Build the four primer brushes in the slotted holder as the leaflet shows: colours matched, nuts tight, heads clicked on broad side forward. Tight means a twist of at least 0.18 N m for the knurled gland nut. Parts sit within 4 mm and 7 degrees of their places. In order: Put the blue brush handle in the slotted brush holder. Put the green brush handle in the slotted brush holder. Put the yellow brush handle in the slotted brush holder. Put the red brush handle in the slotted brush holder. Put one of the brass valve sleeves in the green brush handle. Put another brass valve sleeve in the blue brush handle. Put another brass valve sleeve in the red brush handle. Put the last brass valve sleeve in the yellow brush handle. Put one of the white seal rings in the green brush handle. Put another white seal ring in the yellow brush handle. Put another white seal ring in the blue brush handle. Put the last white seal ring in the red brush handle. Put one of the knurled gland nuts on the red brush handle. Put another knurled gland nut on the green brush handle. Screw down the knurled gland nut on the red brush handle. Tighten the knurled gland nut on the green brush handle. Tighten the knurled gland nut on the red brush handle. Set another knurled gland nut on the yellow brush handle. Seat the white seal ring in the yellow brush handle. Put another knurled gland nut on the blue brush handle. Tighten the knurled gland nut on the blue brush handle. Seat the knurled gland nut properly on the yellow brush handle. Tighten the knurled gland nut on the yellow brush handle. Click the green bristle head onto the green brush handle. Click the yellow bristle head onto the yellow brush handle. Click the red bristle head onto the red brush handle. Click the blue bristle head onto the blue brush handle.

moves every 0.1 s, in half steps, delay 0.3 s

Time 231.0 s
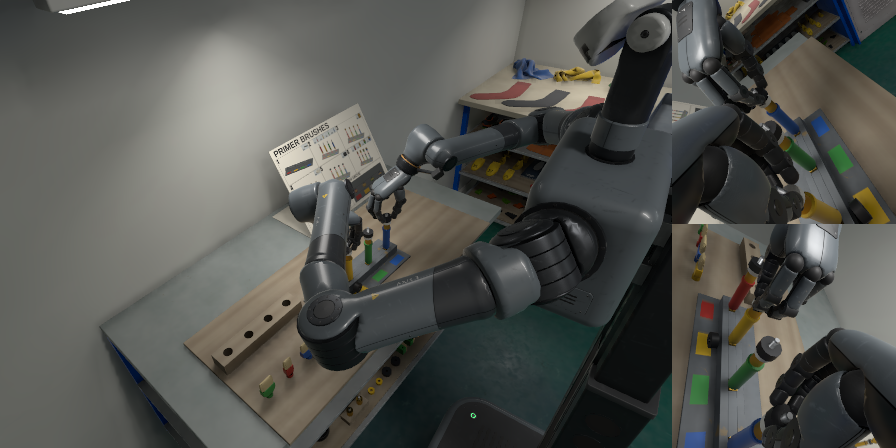C539 R523677478501600499400501493018t517529623i525562624m506565624r486543556e631638510 L495678449499600500425499434006t519463622i525440624m506440624r487458558e490624351

R500504502500610500500t501503500i500499500m500499500 L502506502498596500500t499503501i500497500m500499500r500501502
R500502502500602500500t500499500i500501500m500501500 L502506500498590500500t498510502i501491501m500493501r500502506e513488580
R500502500502566498500t500499500i500501500m500501500 L502504500498558500500t498515502i501488501m500489501r500502507
Rt500498500i500502500m500502500 Lt498516502i501490501r500502507
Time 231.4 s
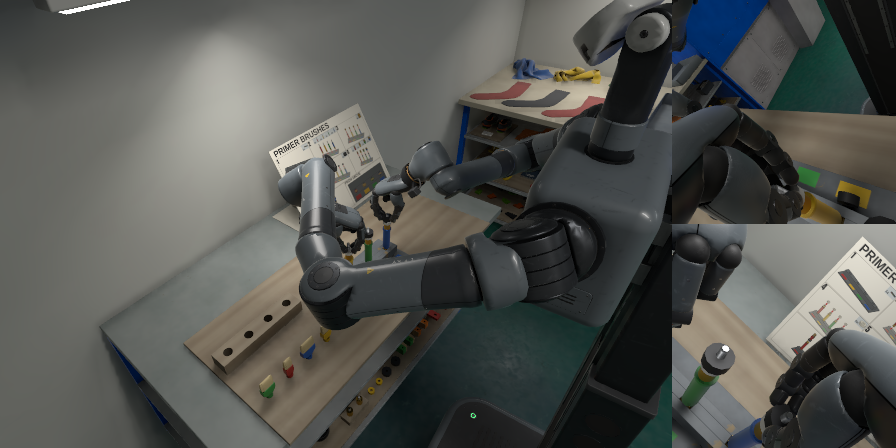C539 R522677478499600499427500569018t517529623i525562624m506565624r486543556e617653499 L495678449500600501400500500006t519463622i525441624m506439624r486458557e491624370

Rt500498500i500503500m500502500 Lt498514501r500500505
Rt500495500i501507500m500505500r500499502 L500504500500500500500t499511501
Ri501507500m500505500r500499505 Lt500502500
Rm500503500 Lt500498500
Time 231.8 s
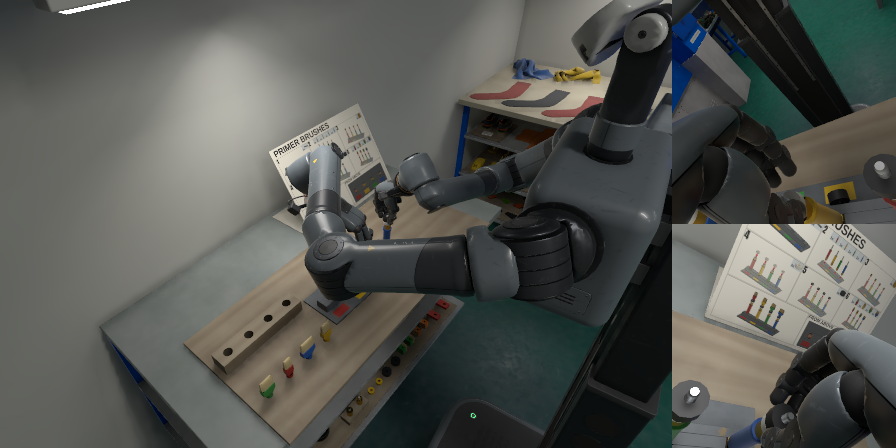C539 R522677478500600500459500591022t517527623i525563624m506567624r486543556e610657494 L495678449500600500406500534027t518473623i526430625m506430625r487460564e492622377

Ri500503500r500499505
Rr500499505
Rr500499505 Lt500499500
R500500500500498500500r500499504 L500500500500498500500
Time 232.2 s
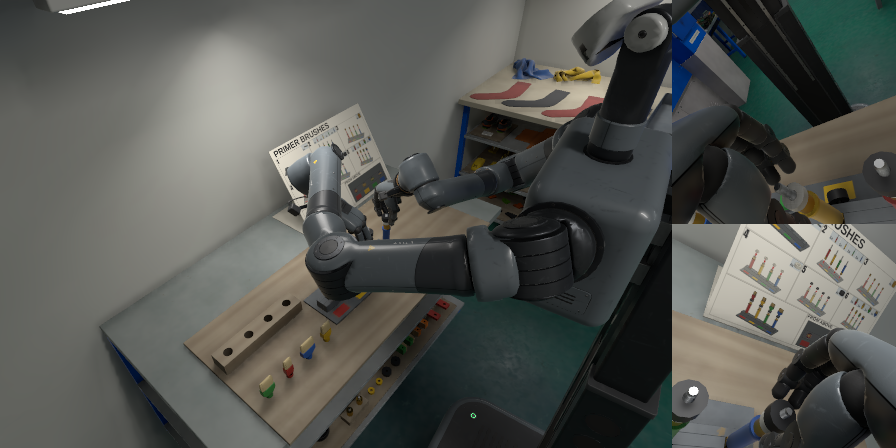C539 R522677478500600500459500591033t517522623i526571624m506572624r487542561e610657494 L495679449500600500406500534035t517480624i526428625m506428625r487460567e492622377

R500500500500464500500 L500500500500466500500
R500502500500420500500e569462552 L502500500500426500500
R502500500500398500500 L502500498500406500500e486506414
R504498501500392500500 L502498498500400500500
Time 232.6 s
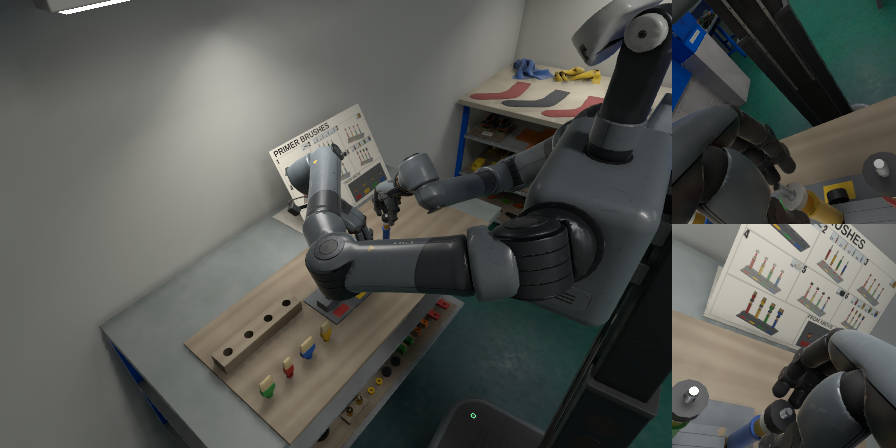C539 R522677478500600500455500589033t517522623i526572624m506572624r487541566e612656496 L495679449500600500405500530034t517479624i526428625m506428625r487460567e492623374

R502498500498390500500 L500500500500398498500
R500500500498390500500 L498500500502398498500
R498498502498392502500 L498500500502402500500
R500498502498394502500 L500500500502404500500
